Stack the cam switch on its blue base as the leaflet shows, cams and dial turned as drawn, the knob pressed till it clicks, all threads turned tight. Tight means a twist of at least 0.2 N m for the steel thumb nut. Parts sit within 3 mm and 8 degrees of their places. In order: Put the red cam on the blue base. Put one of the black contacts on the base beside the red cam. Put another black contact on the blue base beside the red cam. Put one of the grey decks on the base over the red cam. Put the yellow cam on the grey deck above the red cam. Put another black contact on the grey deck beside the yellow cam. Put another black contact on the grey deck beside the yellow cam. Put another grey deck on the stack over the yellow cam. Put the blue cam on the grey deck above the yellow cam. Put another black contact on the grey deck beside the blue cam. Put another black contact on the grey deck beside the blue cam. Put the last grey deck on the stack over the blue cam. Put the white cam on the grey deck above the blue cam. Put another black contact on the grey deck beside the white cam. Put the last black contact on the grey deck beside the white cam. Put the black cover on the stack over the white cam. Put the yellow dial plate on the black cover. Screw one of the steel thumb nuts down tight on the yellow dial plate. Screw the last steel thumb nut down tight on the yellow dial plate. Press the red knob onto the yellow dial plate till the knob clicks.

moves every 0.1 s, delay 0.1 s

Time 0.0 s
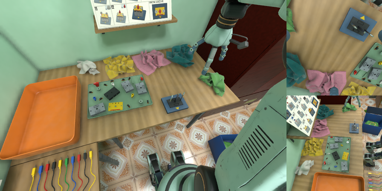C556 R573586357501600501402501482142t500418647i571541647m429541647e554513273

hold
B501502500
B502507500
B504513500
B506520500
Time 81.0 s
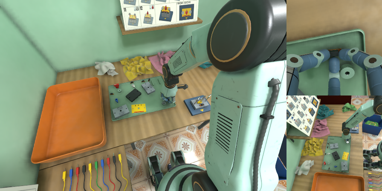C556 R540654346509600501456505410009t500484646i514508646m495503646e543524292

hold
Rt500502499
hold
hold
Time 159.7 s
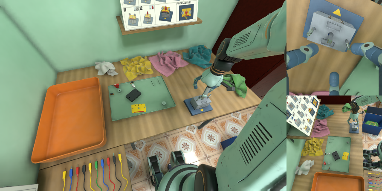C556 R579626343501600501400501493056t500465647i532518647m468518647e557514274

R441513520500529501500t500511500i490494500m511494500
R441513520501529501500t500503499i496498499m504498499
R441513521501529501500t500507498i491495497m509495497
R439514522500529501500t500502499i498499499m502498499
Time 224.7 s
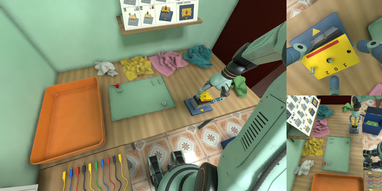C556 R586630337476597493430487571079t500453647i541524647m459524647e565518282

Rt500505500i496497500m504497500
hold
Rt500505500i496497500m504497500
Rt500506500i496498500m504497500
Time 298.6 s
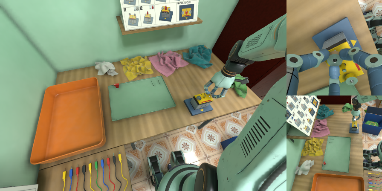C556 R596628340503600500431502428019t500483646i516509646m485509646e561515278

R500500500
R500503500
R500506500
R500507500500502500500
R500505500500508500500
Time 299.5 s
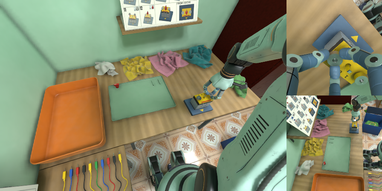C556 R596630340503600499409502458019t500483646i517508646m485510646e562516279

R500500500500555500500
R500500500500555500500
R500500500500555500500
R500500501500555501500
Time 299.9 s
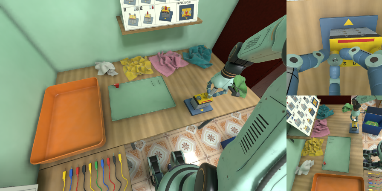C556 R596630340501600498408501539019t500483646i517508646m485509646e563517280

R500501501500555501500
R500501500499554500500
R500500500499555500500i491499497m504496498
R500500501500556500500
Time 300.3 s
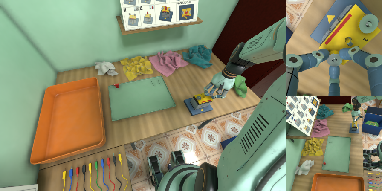C556 R596630340498600499466501594019t500482647i516508646m485509646e563517280

R500500500500555500500
R500500500500555500500
R500500501500554500500
R500500501500555500500
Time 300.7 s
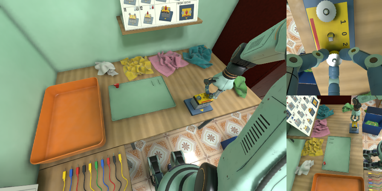C556 R596630340497600501548501588019t500482647i516509646m484508646e563516279

R500500500500555500500
R500500500500555500500
R500501501500555500500i494498498m506496497
R500501501500555500500
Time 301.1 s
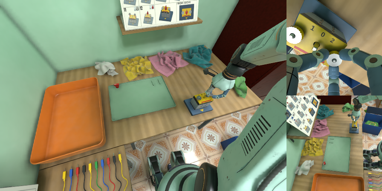C556 R596630340499600503597501524019t500482647i515509646m484508646e562516278

R500500500500555500500
R500500500500555500500
R500500501500554500500
R500500501500554500500
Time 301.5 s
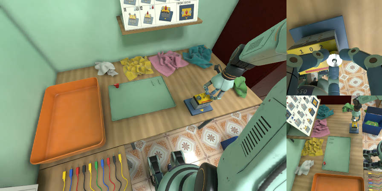C556 R596631340501600504583501444019t500482647i515509646m484508646e562516278

R500500501500556500500
R500500500500551500500
R500500500500532500500
hold
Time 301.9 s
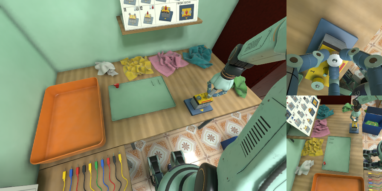C556 R596630340503600503516502401019t500483646i515509647m484509646e562516278

hold
hold
R500497500499497501500t500503499i497498498m504498498
R501495500498491503500t500499500i499500500m501500500
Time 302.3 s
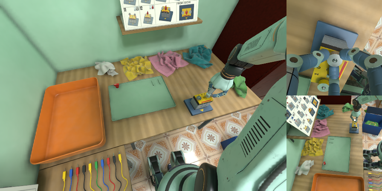C556 R596630340503600502507502400019t500483646i515509647m484509646e562516278

R501496500499473502500t500498500i502501500m498501500
R500497500500455500500t500497500i503502500m497502500
R500499500500447500500
R500500500500445500500i502501500m499501500
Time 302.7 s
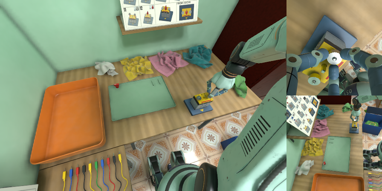C556 R596629340501600501545501411024t500480647i517510647m482510647e562516278

R501501500500444500500t500499500
R500500500500445500500
R500500500500445500500
R500500500500446500500
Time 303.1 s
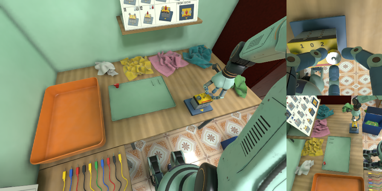C556 R596629340501600501597500475027t500479647i519511647m481511647e562516278

R500500500500445500500
R500500500500444500500
R500500500500445500500
R500500500500445500500
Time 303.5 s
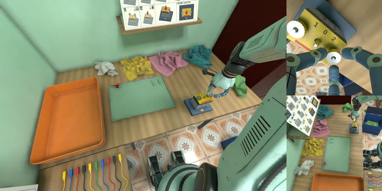C556 R596629340501600501584499554027t500479647i519511647m481511647e562516278

R500500500500444500500
R500500500500444500500
R500500500500444500500
R500500500500446500500
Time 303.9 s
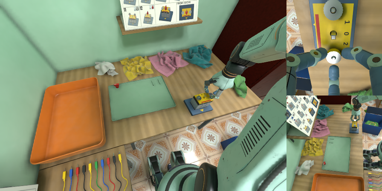C556 R596629340501600501514499599027t500479647i519511647m481511647e562516278

R500500500500445500500
R500500500500446500500
R500500500500444500500
R500500500500444500500
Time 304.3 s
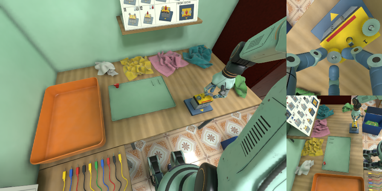C556 R596629340500600501437500578027t500479647i519511647m481511647e562516278

R500500500500446500500
R500500500500445500500
R500500500500446500500
R500501500501445500500
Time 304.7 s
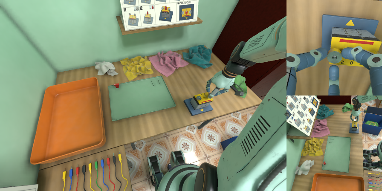C556 R596629340500600501400500505027t500479647i519511647m481511647e562516278

R500503500501445500500
R500504500500448499500t500505500i495497500m505498500
R500503500500470499500
R500502500500492500500t500502500i498498500m503499500
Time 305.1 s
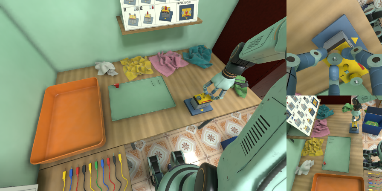C556 R596630340500600501428501431025t500480647i518511647m482510647e562516279

R500500500500503500500t500503498i496497497m504498497
R500500500500508500500t500504498i494496497m505497497
R500501500500526500500t500504498i494497497
R500500500500545500500
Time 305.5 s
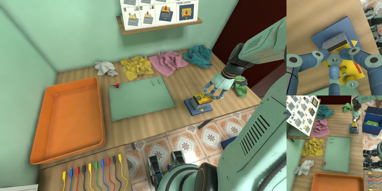C556 R596630340501600501429501429020t500482646i516509647m484509646e562516279

R500500500500553500500i493498497
R500500500500554500500t500504498m505496497
R500500500500555500500t500505498i492497496m506495497
R500500501500555500500i491497496
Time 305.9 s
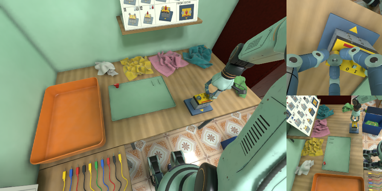C556 R596631340501600501400501496020t500482646i516509646m485509646e562516279

R500500501500554500500
R500500501500556500500i491498496
R500500501500555501500
R500500501500555501500
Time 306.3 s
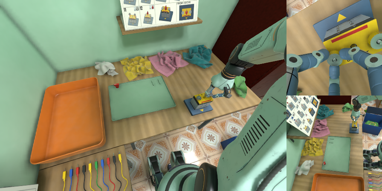C556 R596631340501600501430500572019t500482646i516508646m485509646e562516279

R500500501500554500500
R500500501500555500500
R500499501500555500500
R501499501500554500500
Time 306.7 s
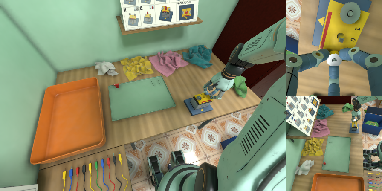C556 R596631340500600501507499600019t500482646i516508646m485508646e562516279

R501500501500555500500
R501500501500555500500
R501499501500555500500t500506497i492499497
R501499501500555500500
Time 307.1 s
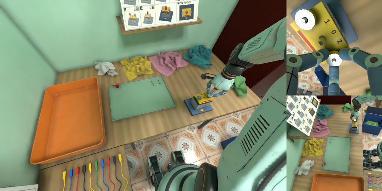C556 R596631340500600500578500562019t500482646i516508646m484508646e563516279

R501500501500555500500
R501500500500555500500
R501499500500555499500
R500499500500555499500
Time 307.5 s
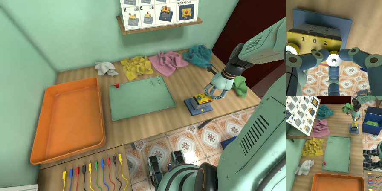C556 R596631340500600500599500483019t500482646i515509646m484508646e563516279

R500499500500556500500
R501499500500556500500
R501500500500554500500
R500499500500550500500
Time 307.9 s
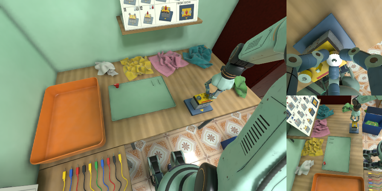C556 R596631340500600500552500415019t500482646i515509646m484509646e562516279

R500499500500531500500
hold
Rt500504498i494499498m506496497
R500499500500500500500t500503499i496500499m505496498
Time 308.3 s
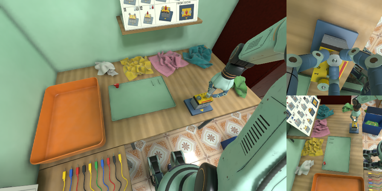C556 R596631340500600501507501400019t500483646i515509646m484509646e562516279

Rt500502499i497500499m503497498
R500497500500497500500t500501499i499500499m501499499
R500494500500491500500t500499500i501500500m499500500
R500495500500473500500t500498500i502501500m499501500
R500499500500455500500m499501500
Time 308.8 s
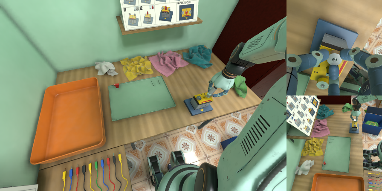C556 R596629340500600501513501401021t500482646i516510646m483509646e562516278

R500501500500447500500t500498500
R500500500500445500500m499501500
R500500499500444500500i501500500
R500500499501445500500t500499501
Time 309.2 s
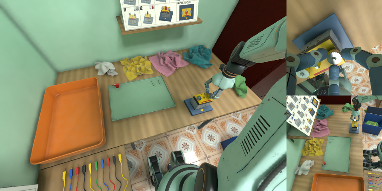C556 R596629340500600500577500437025t500480646i518511646m482510646e562516278

R500500500501446500500
R500500500500444500500
R500500500500444500500
R500500501500445500500
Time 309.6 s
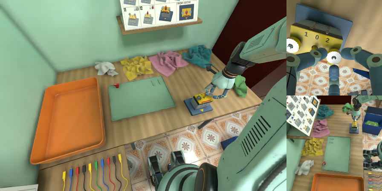C556 R596629340500600501599499516026t500479647i518511646m481510646e562516278

R500500500500445500500
R500500500500445500500
R500500500500446500500
R500500500500445500500
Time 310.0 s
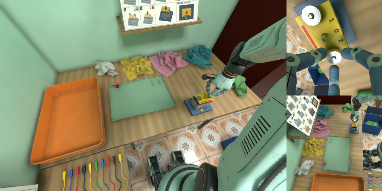C556 R596629340500600501555499584026t500479647i518511646m481510646e562516278

R500500500500444500500
R500500500500444500500
R500500500500445500500
R500500500500446500500
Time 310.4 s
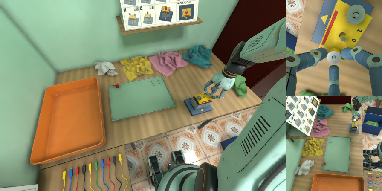C556 R596629340500600501473499596026t500479647i518511646m481510646e562516278

R500500500500445500500
R500500500501445500500
R500500500501446500500
R500500500500445500500
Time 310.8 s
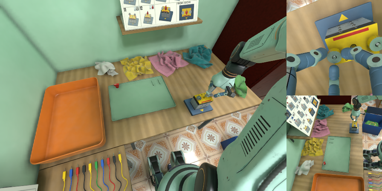C556 R596629340500600501411500545026t500479647i518511646m481510646e562516278

R500500500500445499500
R500501500500445499500
R500502500500445500500
R500504500500450500500t500505500i496498500m504498500
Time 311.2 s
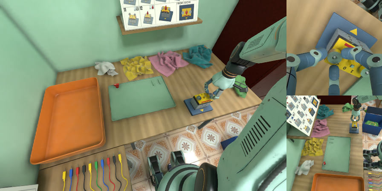C556 R596629340501600501407501463026t500479647i518511646m481510646e562516278

R500504500500470500500
R500502500500492500500i496498500m504498500
R500500500500503500500t500502498i496498498m503498498
R500500500500509500500t500506497i492495496m507496496
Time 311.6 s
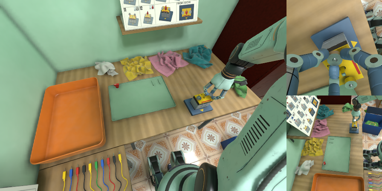C556 R596630340501600500434501425021t500482647i516510647m484509647e562516279

R500501500500526500500t500505497i494496496m506497496
R500500500500545500500t500503499i495498498m504497498
R500500500500553500500i494498498m504497498
R500500500500554500500t500504498i493498497m505496497
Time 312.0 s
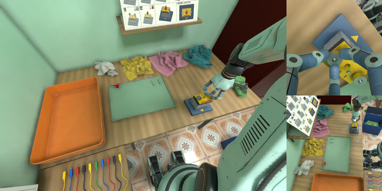C556 R596631340500600501410501456020t500483646i516508646m485509646e562516279

R500500501500556500500t500505498i492498496m506496497
R500500501500555500500m506495497
R500500501500556500500
R500500501500555500500i491498497
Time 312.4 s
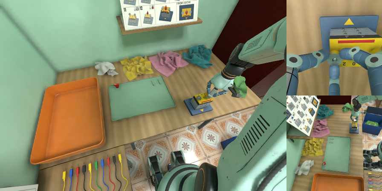C556 R596631340501600501407500537019t500483646i517508646m485509646e562516279

R500500501500554500500
R500500501500555500500
R500500501500554500500
R501500501500555500500
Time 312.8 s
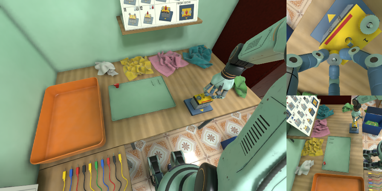C556 R596631340501600501466500594019t500482646i516508646m485509646e562516279

R501500501500556500500
R501499501500554500500
R501499501500554500500
R501500501501555500500
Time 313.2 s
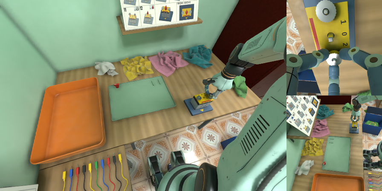C556 R596631340500600500547500588019t500482646i516508646m484508646e562516279

R501500500501554500500
R501499500500554500500
R501500500500555500500
R500500500500556500500
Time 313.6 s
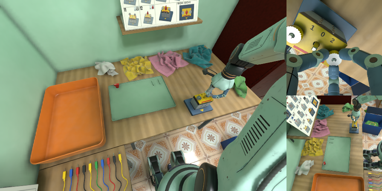C556 R596631340500600501597500525019t500482646i516508646m484508646e562516279

R500499500500556500500
R501500500500555500500
R500500500500555500500
R500499500500555500500
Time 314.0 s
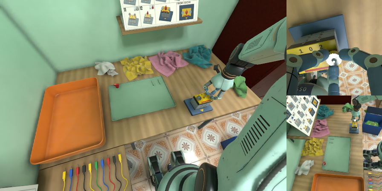C556 R596631340500600501583500445019t500482646i515508646m484508646e562516279

R500499500500555500500
R500500500500552500500
R500500500500532500500
hold
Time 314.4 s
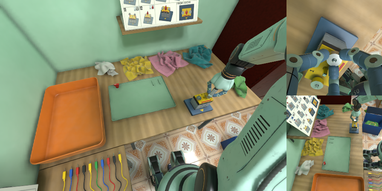C556 R596631340501600501517501401019t500483646i515509646m484508646e562516279

Ri495498497m506497497
R500499500500500500500t500503498i496499498m504498498
Rt500503499i497499499m503498499
R500497500500497500500t500501500i498499500m501499500
R500494500500491500500t500499500i501500500m499500500
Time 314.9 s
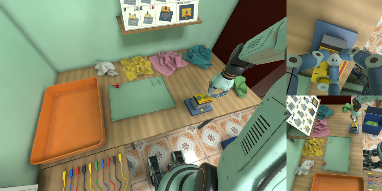C556 R596631340501600501507501400020t500482646i516509646m483509646e562516278

R500495500500473500500t500497500i502501500m498501500
R500498500500455500500
R500500500500447500500m499501500
R500501500500444500500t500499500i501501500
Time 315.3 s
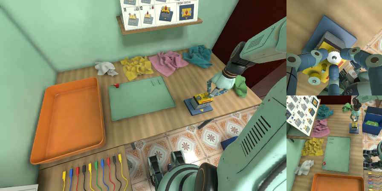C556 R596629340500600501544501410024t500480646i517510646m482510647e562516278

R500501500500445500500t500499500m500501500
R500500500500445500500
R500500500500444500500i501500500
R500500500500444500500
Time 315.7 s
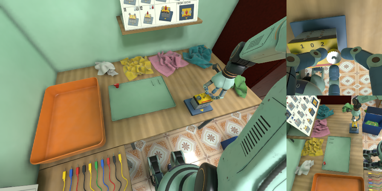C556 R596629340500600501596500473026t500479647i518511647m482510647e562516278

R500500500500445500500
R500500500500445500500
R500500500500445500500
R500500500500444500500
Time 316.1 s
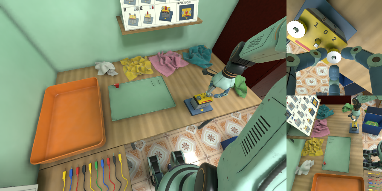C556 R596629340501600501584499554027t500478647i519511647m482511647e562516278

R500500500500445500500
R500500500500445500500
R500500500500445500500
R500500500500444500500
